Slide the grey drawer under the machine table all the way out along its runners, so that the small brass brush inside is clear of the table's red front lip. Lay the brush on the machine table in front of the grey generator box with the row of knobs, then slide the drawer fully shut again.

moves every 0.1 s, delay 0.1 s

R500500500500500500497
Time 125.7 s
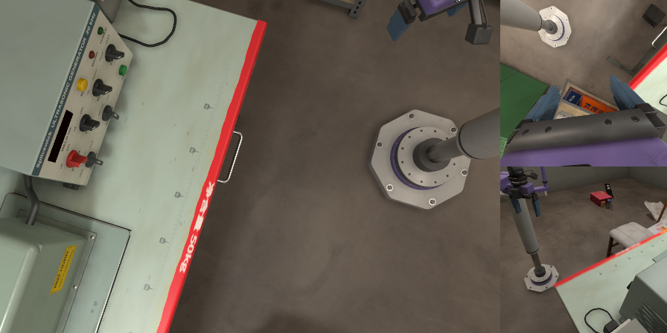C583 R572678334500600499409500459094e621575335

R496504496499502501500
R490510491497505504491
R483516485495508506500
R477522479493511508489
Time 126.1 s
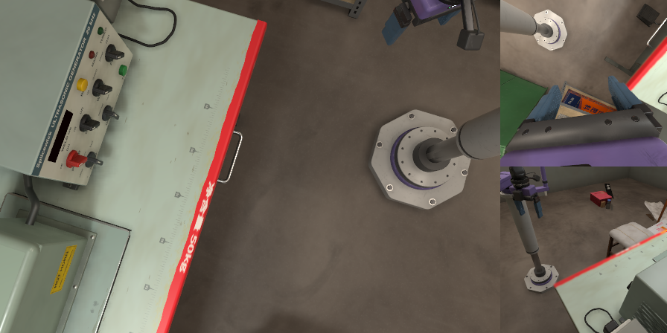C583 R569682331496600496407495464085e619575334

R472527476494513509500
R469529475495514509493
R468529474497513509500
R469530475499512509492
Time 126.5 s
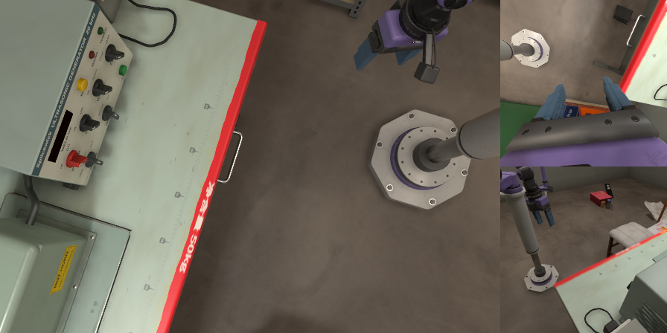C583 R556694320482598490403480484071e605580331

R470528477501510508500
R474524480502508507500
R477521481502507507493
R475524480502507508500
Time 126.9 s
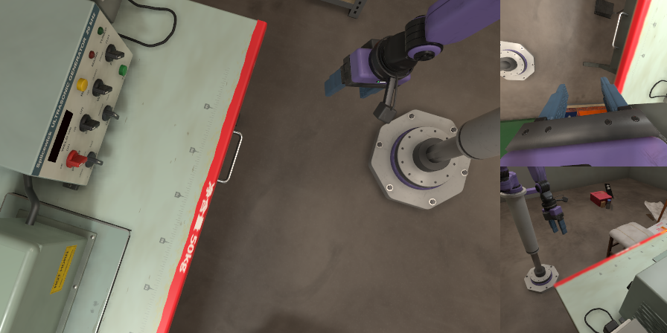C583 R544706310470595495405469497056e588588319

R471528478504507508493
R469529476505507508500
R469529475504506509493
R469529476503505509500
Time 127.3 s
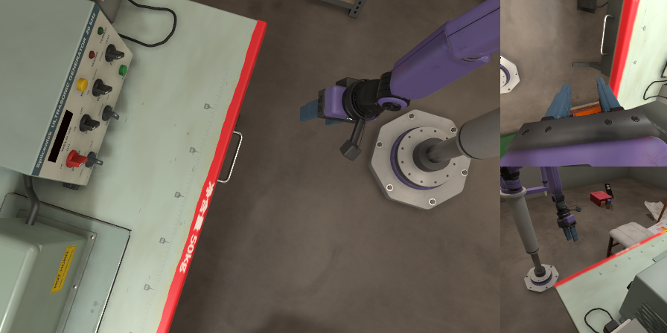C583 R531718300458591504409458505042e573599304

R469529476503505509494
R469530476503504509500
R468530476502503509493
R467530479500504509500
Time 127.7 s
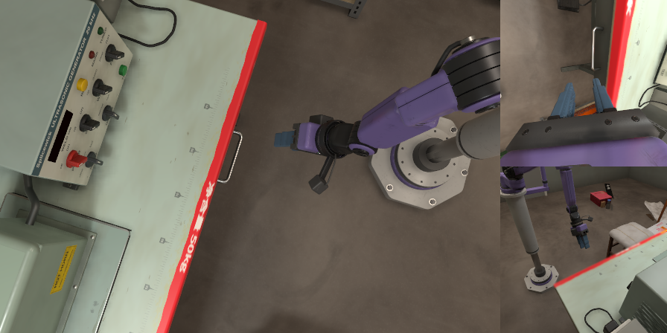C583 R518732289447584511416446509029e564616290

R466531482500505510500
R467530488500507511500
R470527493499507510500
R478519498499506508500
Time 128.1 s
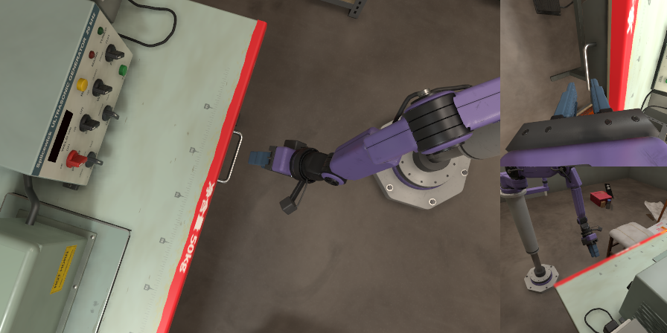C583 R503745283436575517427434516029e559636281

R487511501500504505497
R493506502500502503500
R496502501
R498500500
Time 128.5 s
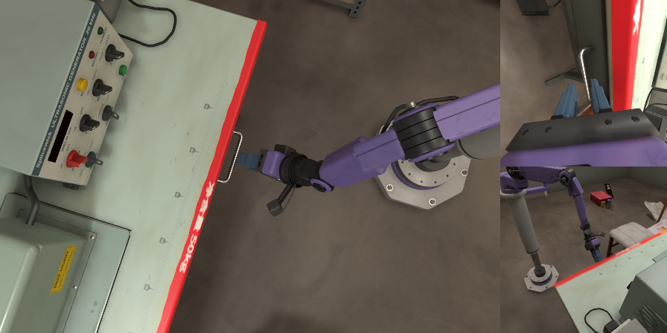C583 R498750283432571521432429520029e559647280

hold
hold
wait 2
R495505502
R490510505
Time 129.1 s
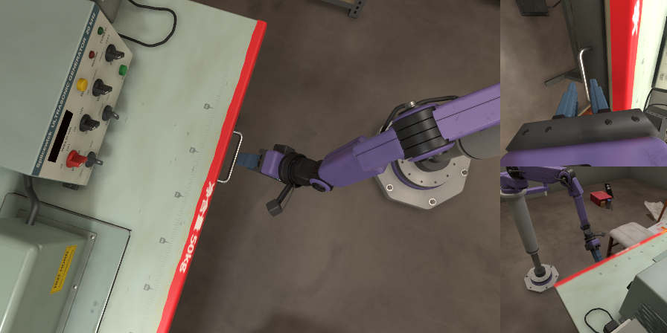C583 R498750283432571521432429520026e559647280

R487513506
R487513505
R489511504
R492508502
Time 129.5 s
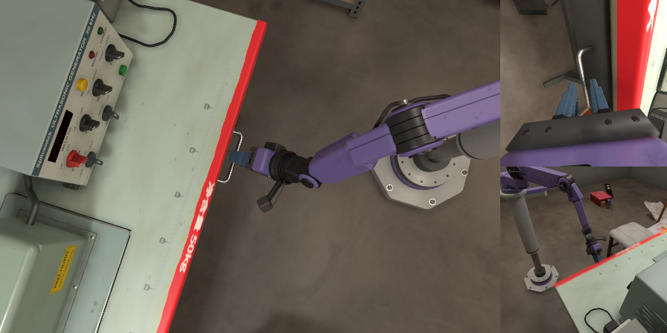C583 R492755285432571521432429520026e558654283

R495504501
hold
hold
R500500500500500500475
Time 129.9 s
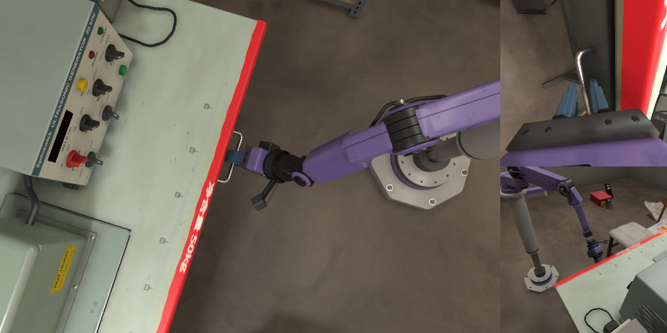C583 R490758286432571521432429520026e559658283

hold
hold
hold
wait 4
R507501498
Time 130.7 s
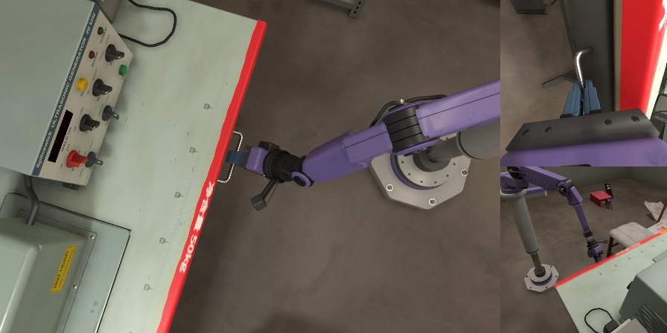C583 R490758286432570521432429520010e559658283

R515501496499500499500
R524501493
R530501491499501498500
R536501489
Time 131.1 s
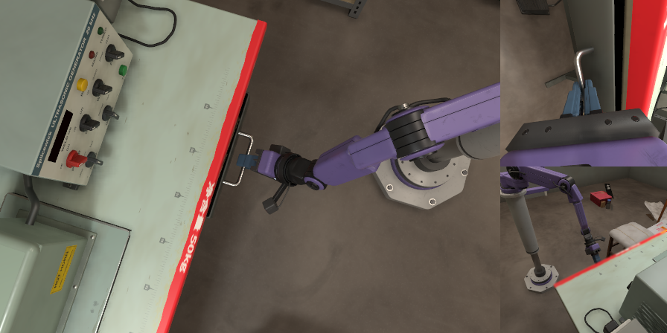C583 R498758283432571520432429520010e559655281

R540501488499501498500
R542501487499501497500
R541501487
R541501487499500498500
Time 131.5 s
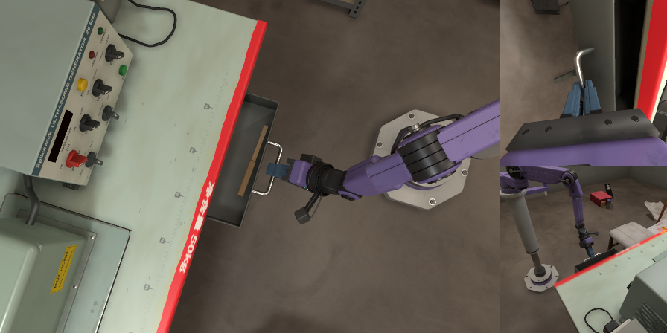C583 R515758278434573520430431521010e562650273

R541501487499500497500
R538501489
R534501490499500498500
R528501492
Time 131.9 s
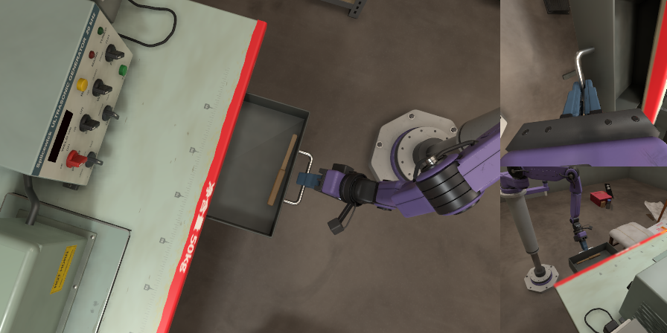C583 R532758273436574519429433521010e568648263

R522501494499501498500
R516501496
R511501497
R508501498
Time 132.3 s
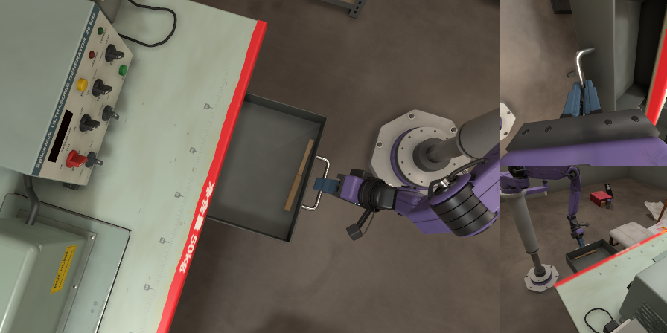C583 R541758270437575519428434521010e572647256

R507501498
hold
hold
R500500500500500500500
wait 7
R500500500500500500514
hold
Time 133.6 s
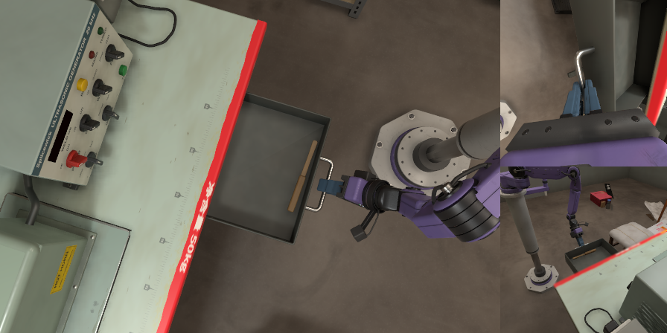C583 R543758270437575519428434521010e573648254

hold
hold
R501498499
R506491497500500499500
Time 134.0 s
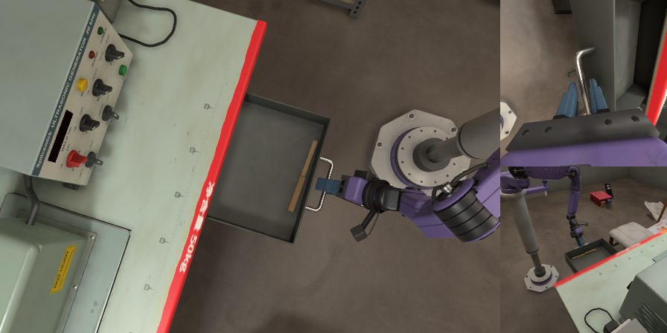C583 R543758270437575519428434521024e573648254

R509483495499501498500
R504478494497504494500
R497477493494506490500
R491478492492506488500
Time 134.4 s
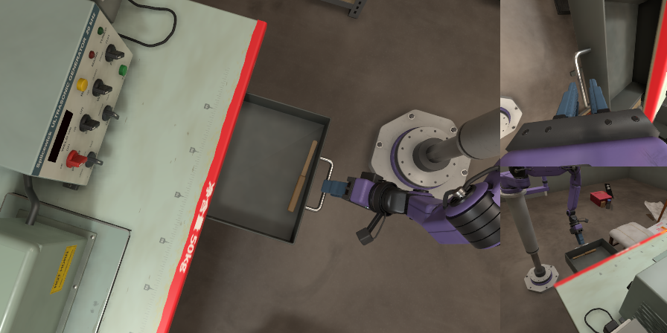C583 R545751268441578519426438525024e574639253

R486480491491506487500
R482484491489505486500
R479488490487504487500
R477492490486503489500
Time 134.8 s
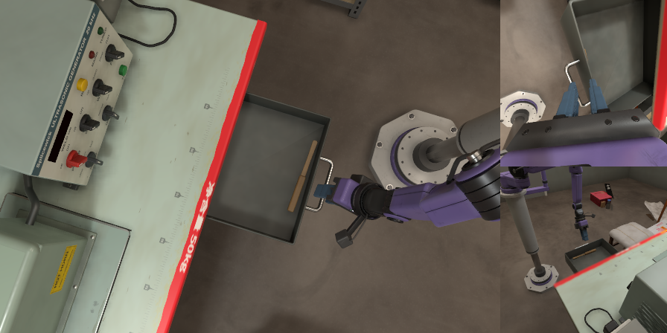C583 R540742264459591511418458539024e570624263

R474496488485501490500
R472500489485499491500
R474503489484498492500
R479506488484497492500
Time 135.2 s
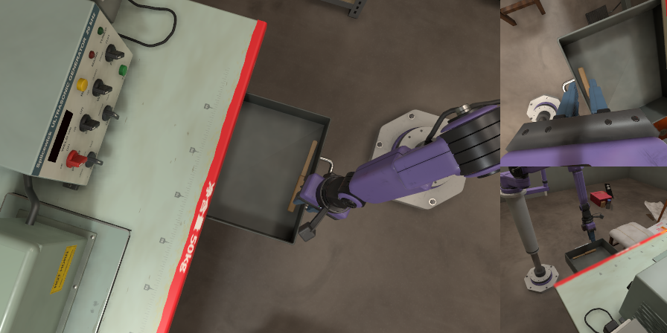C583 R528740259475596491414482547024e564622274

R483509488484495493500
R488513488484494493500
R492516488484494494500
R497519487484493494500
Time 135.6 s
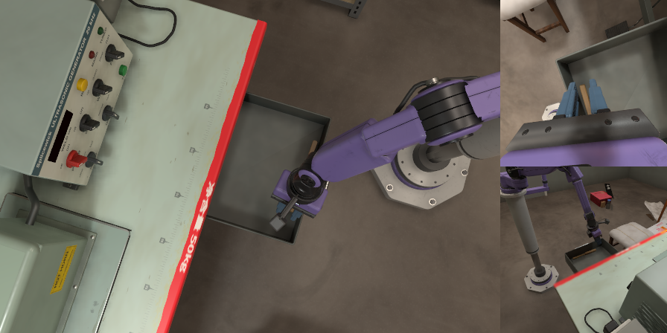C583 R521744254488594467410504543024e559632284

R500520488485493495500
R502517491488494497500
R502512494491496498500
R502506497495498499500
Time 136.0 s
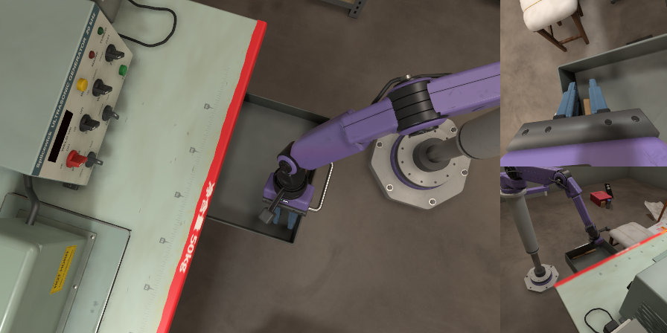C583 R520752249499585447407519531024e557648289

R501502499
hold
hold
R501505501
R503508503
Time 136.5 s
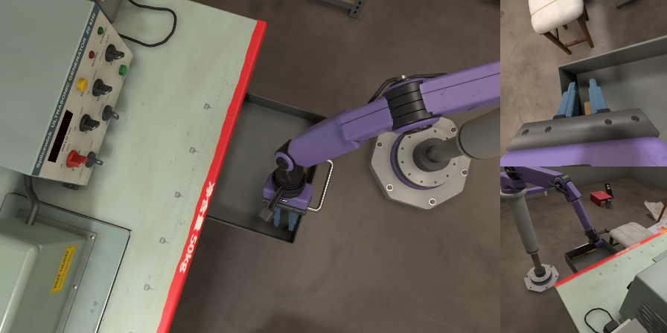C583 R521754248501582443407521529024e557651290

R504510505
R504510507
R503508510
R504506513
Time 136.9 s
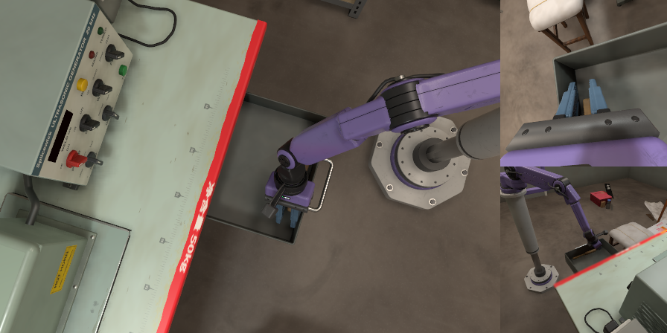C583 R522758250501582443406521528024e557654291

R505504517500500501500
R506502520501500502500
R506500521501500503500
R506501523501500504500
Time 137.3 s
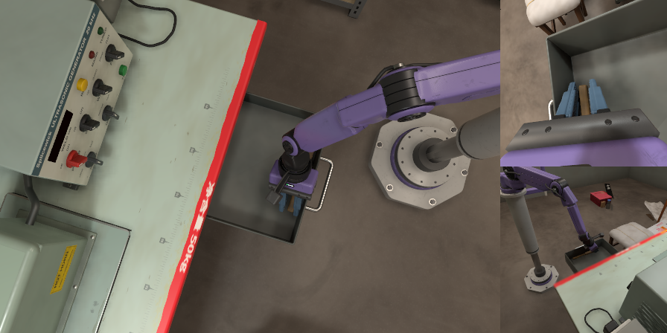C583 R524760257500582443406519529024e556654296

R506501523501500504500
R506501521502500504500
R505501517501500503500
R504501513501500502500
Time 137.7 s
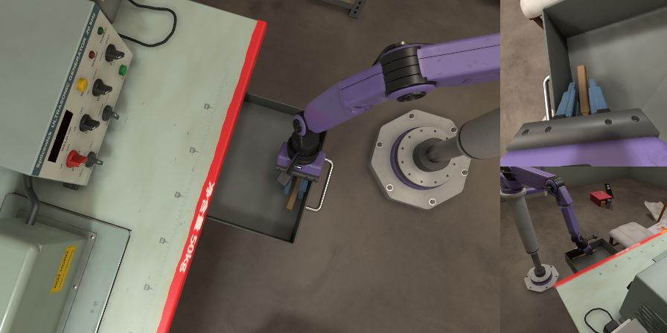C583 R527760267494583445405513529024e556650302

hold
hold
R500500500
R500500501500500500476
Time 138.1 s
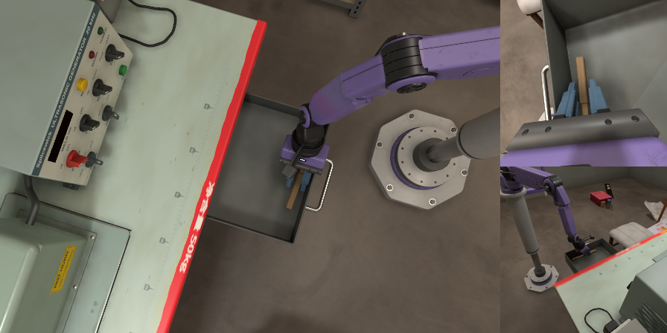C583 R528760270493584446405511529024e556650305

hold
R500500500
hold
hold
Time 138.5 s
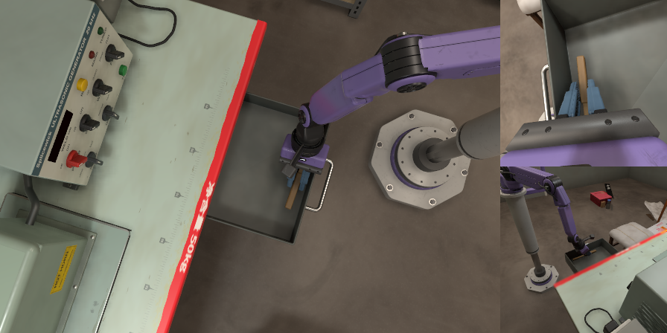C583 R528760271493584446405511529015e556650305

hold
hold
hold
R498490502500500501500
R496477504500501502500
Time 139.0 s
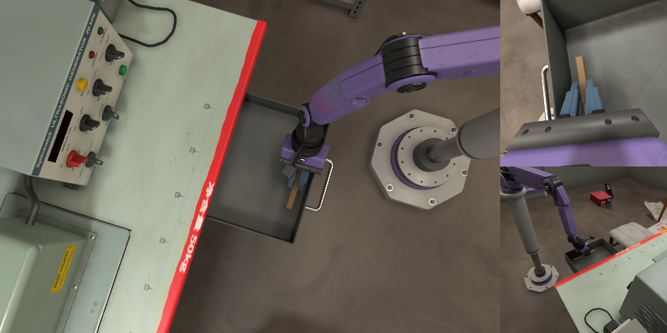C583 R528760271493584446405511529015e556650305

R493464506501503503500
R491456508502504503500
R488452510502504503500
R485451512501505504500
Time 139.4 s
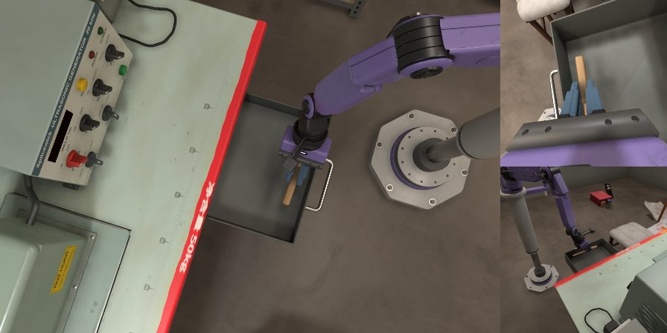C583 R525746273487584448406506533015e556635306

R478455515502505504500
R470461517502505504500
R462470519502505505500
R456479522502505505500
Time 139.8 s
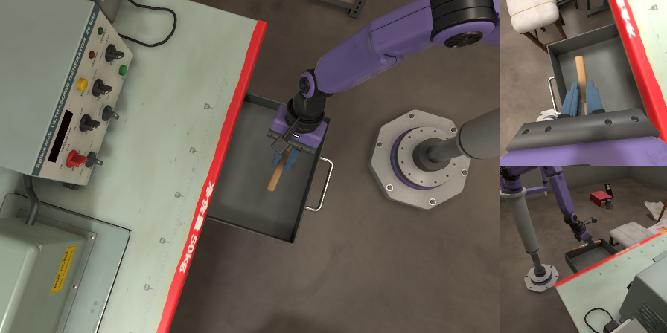C583 R515726280478584451409499540015e560618310

R453489523502505504500
R451497523502505504500
R450501522502505505500
R451504522501505504500
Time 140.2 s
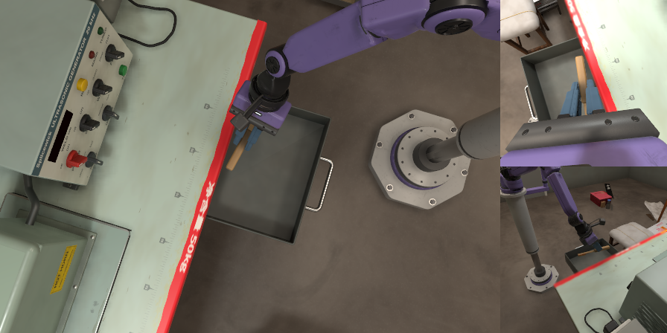C583 R495720290469584456412492547015e558622314

R458509518501504503500
R467513514501503503500
R478515508501502503500
R489515505
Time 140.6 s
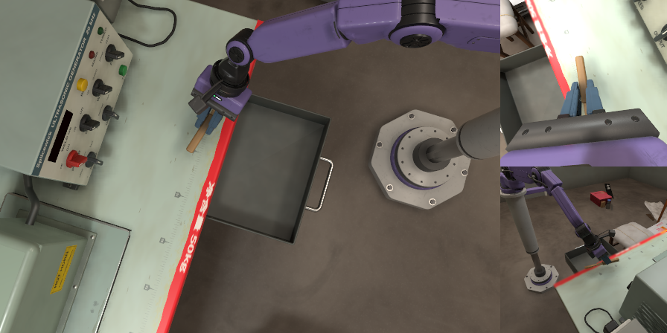C583 R476723298463583459415487552015e555640317

R496510501
hold
hold
R500505500
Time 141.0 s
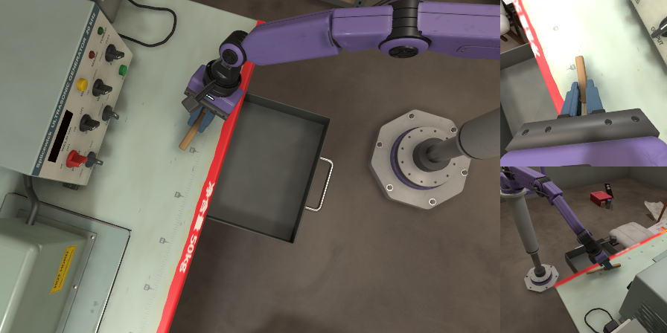C583 R473728299461583460416486552015e555648317

R500509500
R500508500
R499505500500500500513
hold
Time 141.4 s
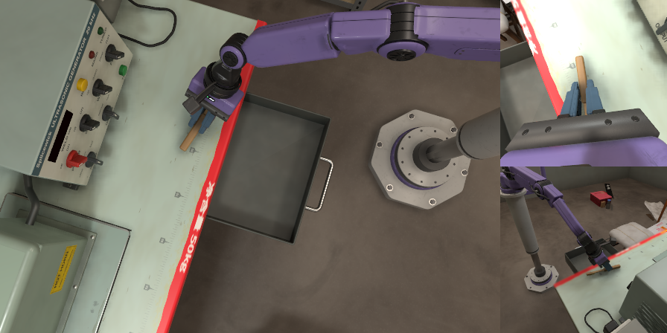C583 R473730299461583460416486552015e555652317

R500501500
hold
hold
hold
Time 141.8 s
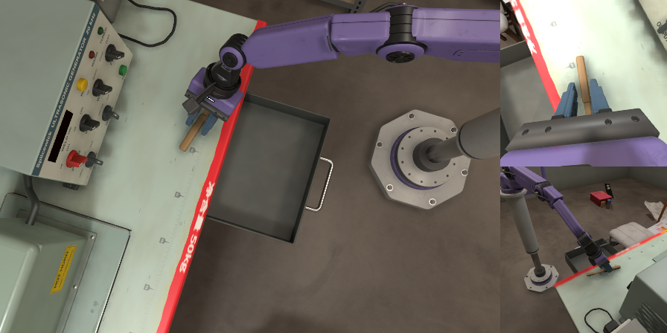C583 R473731299461583460416486552028e555653317

hold
hold
R502490502
R506481503
R513478501502502498500
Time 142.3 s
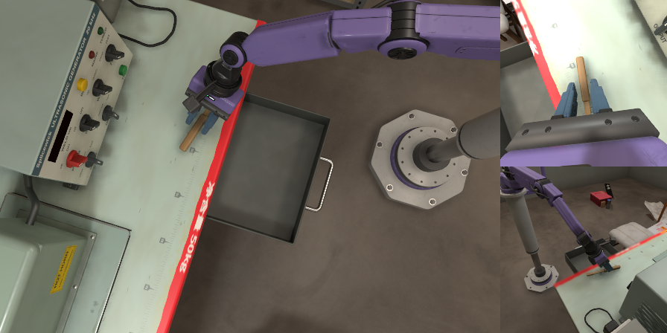C583 R474728300461583460416486552028e555650317

R520480497504505497496
R527489490507507497500e507454489
R533500486511509497492e509461481
R538505484513509499500
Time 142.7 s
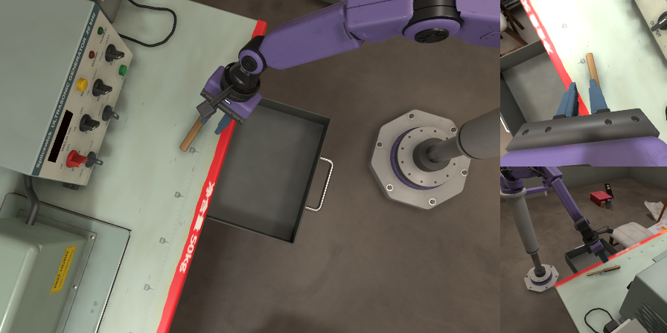C583 R484721297461587471420484558020e556630315

R542506481514507501497
R543507480515505503500
R542508479514503504496
R543510480514501504500
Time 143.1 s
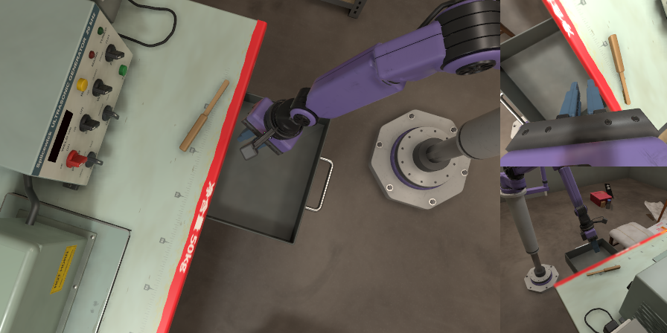C583 R501724289456589494427468561013e561616300

R544512482514499504497
R545513482513497503500
R544514482512495503500
R543516481511494502500
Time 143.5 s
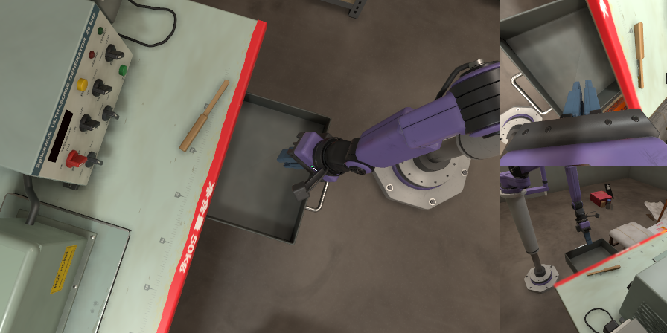C583 R521729281450586510428452551010e564614282

R543517481510492501497
R543518481509491500500
R542519481509490500495
R536526484508491501500
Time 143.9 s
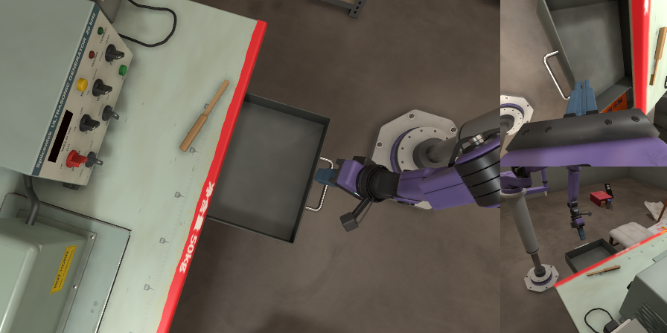C583 R540736272446583516424444533000e568620264

R528536488506492502500
R515540492504495503500
R503540497502498504500
R498533500500501504500
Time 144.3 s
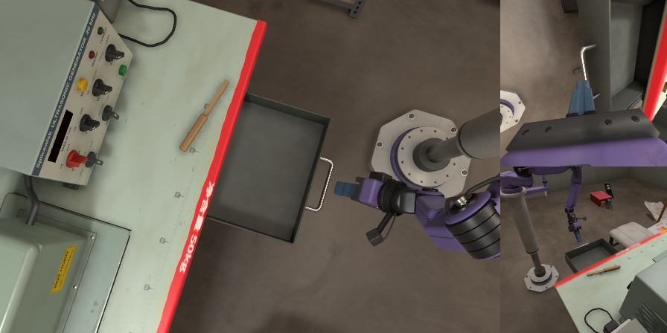C583 R550752268441579518424439520000e573638249

R497521501500502504500
R497511501
R499504500
hold
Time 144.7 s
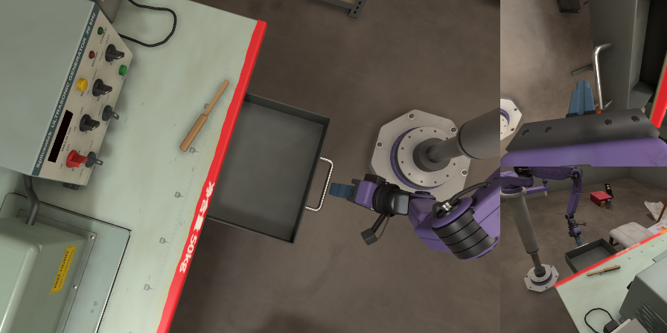C583 R549761268438576519427435522000e574651248

hold
R493500502
R486500504
R483500506500501501500
R482500506500500501500
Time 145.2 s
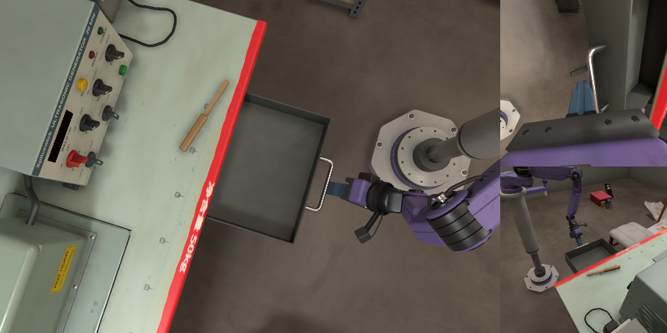C583 R545761269438576519427435522000e572651251

R475499508500500501500
R469499510500500502500
R465499511
R463499512500500502500
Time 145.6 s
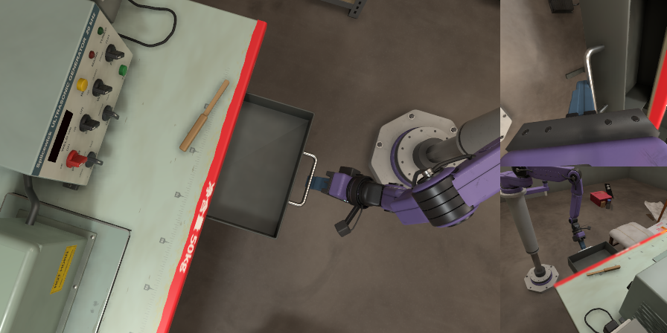C583 R533761273437575519428434522000e567651259

R461499512
R462498512501500502500
R462498512
R462498512500501502500
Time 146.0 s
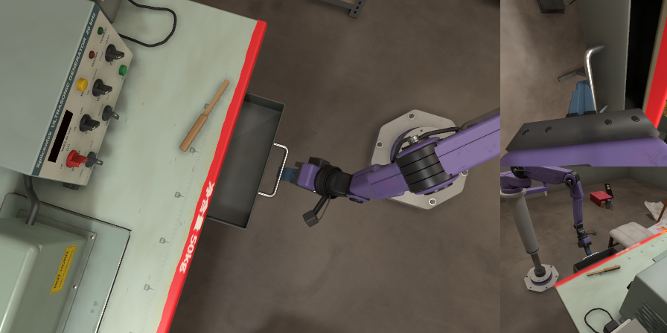C583 R516761278435574520429432521000e562652269

R464498511500501503500
R467498510
R472498508500500502500
R477498507
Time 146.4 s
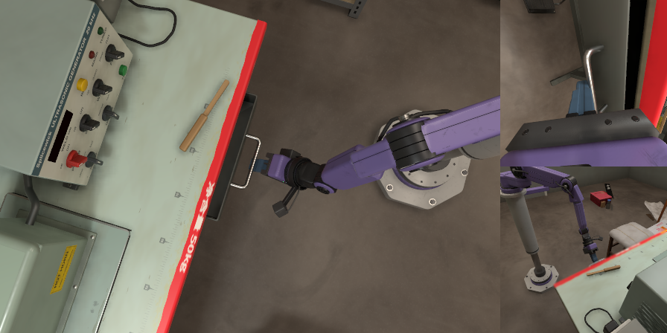C583 R501761283434572520431431521000e559656277

R483498505
R487498504
R490498503501500502500
R492498502
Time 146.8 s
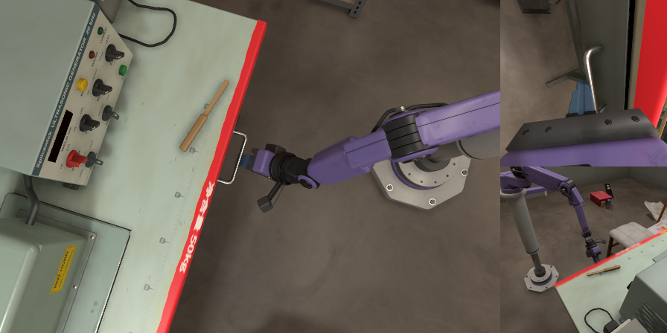C583 R493761285433572520431430521000e559659281

R494498501
R495498501
hold
hold
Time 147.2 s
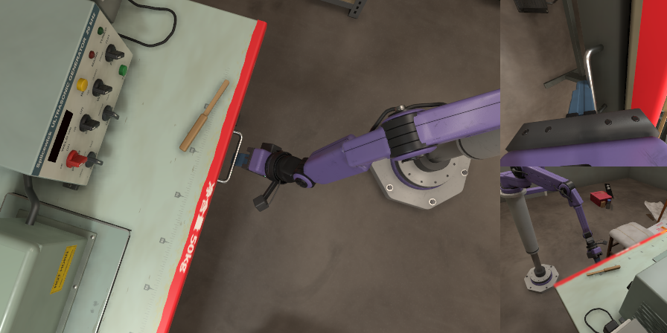C583 R491761286433571521432430520000e559660282

R505496498499500501510
R514492495499500501522
R524489491500500500500
R531486490500500499540
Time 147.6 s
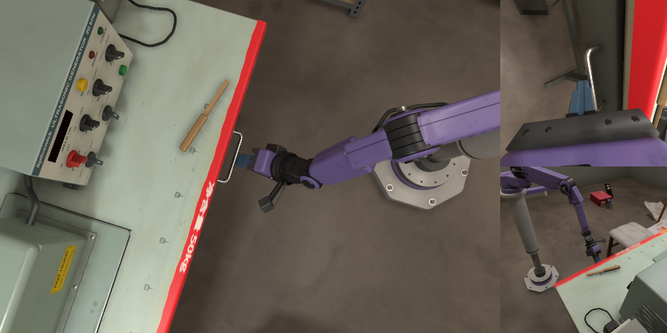C583 R495758284432571520433429521000e559657281

R533481490500500500540
R533477490500500500540
R532475490500500499540
R529477492501500499521
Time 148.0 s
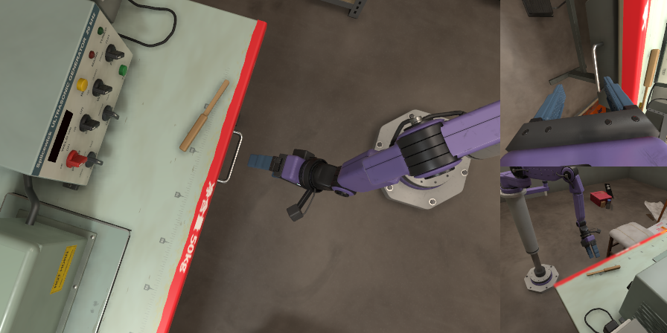C583 R510749280432571520433429521083e560644274

R522482494
R516488495500500500500
R508494497
R502498499
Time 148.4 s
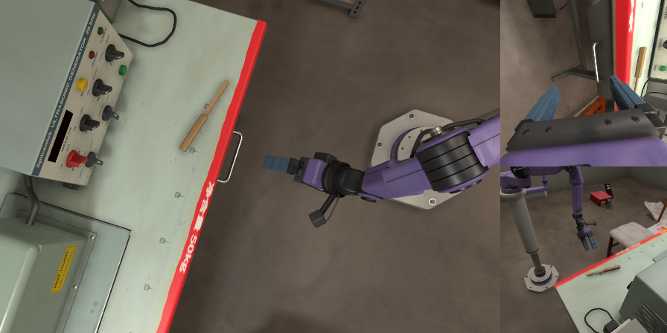C583 R518741277432571520432429521094e563634269

hold
hold
hold
hold
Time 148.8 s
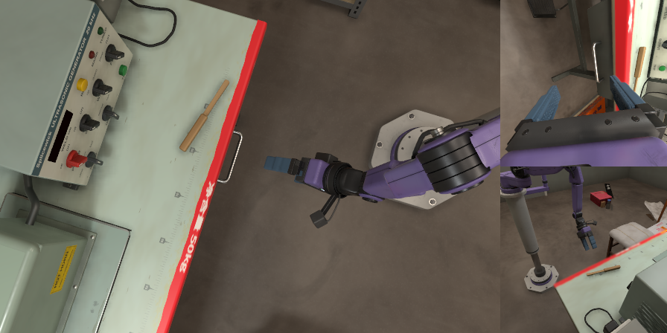C583 R518741277432571520432429520094e563634269

hold
hold
hold
hold
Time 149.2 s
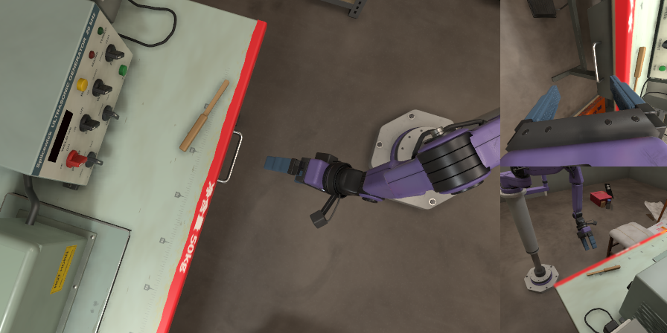C583 R518741277432571520432429520094e563634269

done
